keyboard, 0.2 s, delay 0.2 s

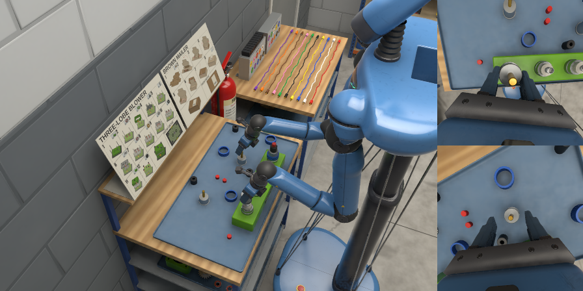R 95 1449 1400, -27 94 21, 62 0 78, 62. L 97 1377 1055, -28 94 20, 61 1 80, 44. Base. Camera 1557, -1 71 70, 100 2 0

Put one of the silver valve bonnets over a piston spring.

L> d1 f4 w1 x7
